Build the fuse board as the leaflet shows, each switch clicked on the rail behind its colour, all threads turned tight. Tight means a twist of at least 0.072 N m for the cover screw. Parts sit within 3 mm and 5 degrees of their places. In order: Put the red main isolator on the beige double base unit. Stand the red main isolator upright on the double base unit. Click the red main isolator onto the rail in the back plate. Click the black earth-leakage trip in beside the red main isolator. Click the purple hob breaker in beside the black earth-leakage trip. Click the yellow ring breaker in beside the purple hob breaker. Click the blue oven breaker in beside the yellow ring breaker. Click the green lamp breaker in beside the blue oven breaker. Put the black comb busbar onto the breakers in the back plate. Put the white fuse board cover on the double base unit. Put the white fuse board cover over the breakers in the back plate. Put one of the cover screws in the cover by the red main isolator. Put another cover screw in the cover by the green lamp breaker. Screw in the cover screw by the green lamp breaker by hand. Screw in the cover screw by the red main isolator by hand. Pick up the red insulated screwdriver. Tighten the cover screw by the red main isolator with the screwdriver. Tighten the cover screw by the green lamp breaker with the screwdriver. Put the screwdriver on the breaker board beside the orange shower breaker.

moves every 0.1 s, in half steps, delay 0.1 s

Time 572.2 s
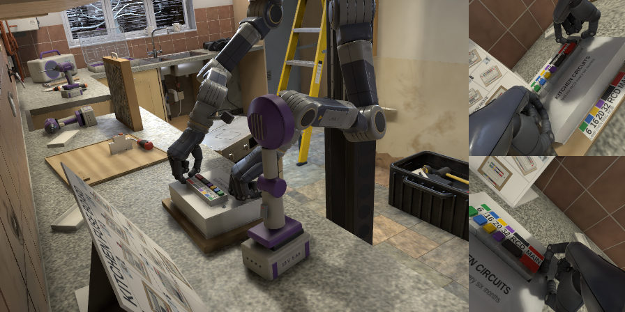C522 R458608482500600500420500440000t509539605i527556607m507545570r490542561l479541556e476557577 L497609447499600500599501516000t518460604i519447604m507456570r490459562l479460556e577585496

Ri497496499
Ri497496498
Rt505503499i497496498
hold
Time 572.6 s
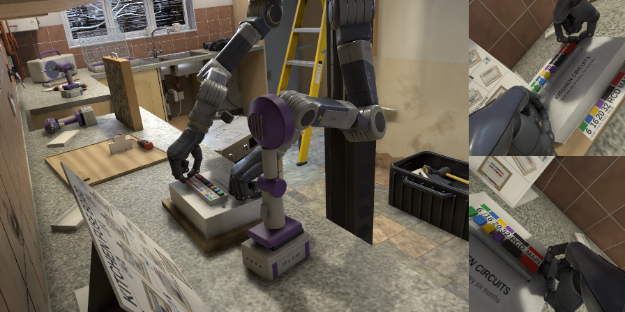C522 R458608482500600500420500439000t510541605i525554608m507545570r490542561l479541556e476557577 L497609447499600500599501516000t518460604i519447604m507456570r490459562l479460556e577585496

Rt506503498
Ri497496497
hold
Rt506503498
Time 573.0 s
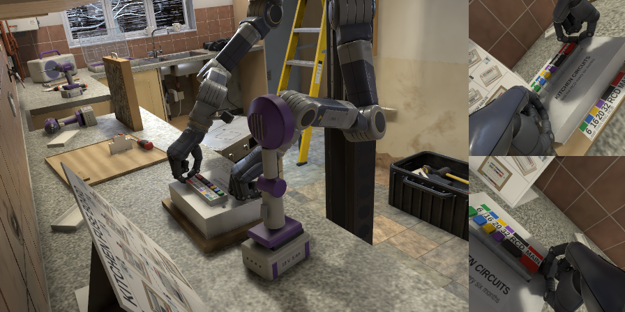C522 R458608482500600500420500439000t511540605i523554608m507545570r490542561l479541556e476557577 L497609447499600500599501516000t518460604i519447604m507456570r490459562l479460556e577585496

Rt503498500i500501500
Rt502496500i502503500
Rt500496500i502504500
R504500500i503503500
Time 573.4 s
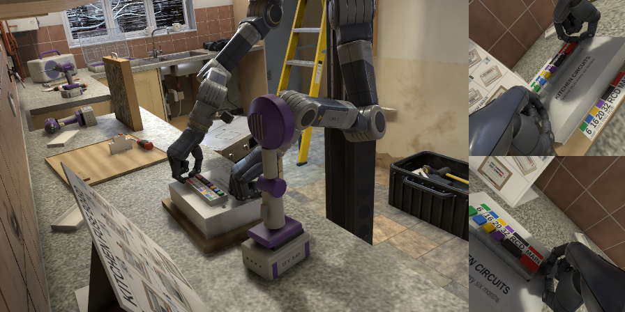C522 R458608482500600500421500439000t513538605i522556608m507545570r490542561l479541556e476557577 L497609447499600500599501516000t518460604i519447604m507456570r490459562l479460556e577585496

Rt496499500i503501500
Rt496500500i504499500
Rt496502500i503498501
Rt498503500i501497501
